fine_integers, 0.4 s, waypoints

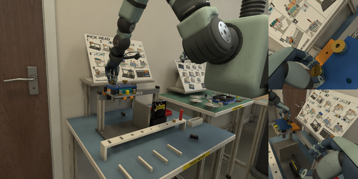R 378 -148 398, -29 50 -82, 87 50 -1, 35, tips 12 15 104, 20 63 105, 5 64 105, -9 34 55. L 478 279 279, -2 -1 -100, -100 3 2, 20, tips 13 -24 104, 20 -57 105, 5 -56 105, -9 -35 49. Base. Camera -170 629 401, 79 -58 -21, -58 -81 5
37830,-14794,39774,-12909,-22300,-3994,3542,1241,1549,10422,1964,6314,10516,542,6388,10491,-863,3415,5515,47791,27934,27927,21809,-22394,-107,1993,1300,-2364,10434,1973,-5670,10527,483,-5565,10495,-882,-3487,4879,0,0,0

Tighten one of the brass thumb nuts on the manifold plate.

37827,-14756,39790,-12924,-22311,-3970,3554,1252,1536,10424,1961,6323,10515,544,6428,10488,-861,3425,5443,47814,28194,27793,10295,-29524,28,489,1275,-3894,9982,1871,-4768,10226,480,-4897,10271,-883,-3611,4706,-7,2,-1
